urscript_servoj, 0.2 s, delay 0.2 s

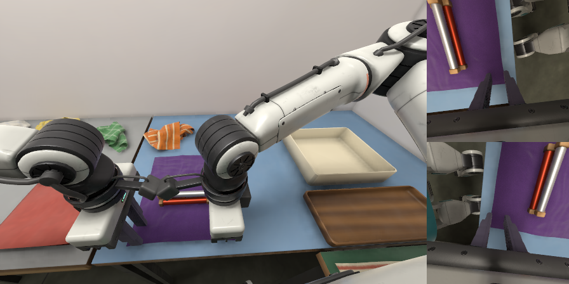R joints 109 27 -102 132 101 -77 24, 278 -74 38, 0 -1 -100, 98 -21 0, 28. L joints 111 35 -106 129 -79 77 -11, 316 111 39, 0 1 -100, -98 20 1, 28. Torso joints 210. Base. Head -15 42. Camera 151 -22 426, 72 -19 -67, -26 -97 0
servoj([1.8962, 0.4628, -1.7768, 2.3012, 1.7601, -1.3432, 0.4213]) # right
rq_move(199) # right
servoj([1.9301, 0.6093, -1.8483, 2.2510, -1.3748, 1.3434, -0.1942]) # left
rq_move(199) # left
set_torso([0.210])
set_base([0.000, 0.000, 0.0000])
set_head([-0.2632, 0.7322])

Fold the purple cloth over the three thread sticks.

servoj([1.8952, 0.4641, -1.7775, 2.3063, 1.7596, -1.3429, 0.4243]) # right
servoj([1.9227, 0.5949, -1.8459, 2.2467, -1.3812, 1.3358, -0.1824]) # left
set_base([0.000, 0.000, 0.0004])
set_head([-0.2643, 0.7322])
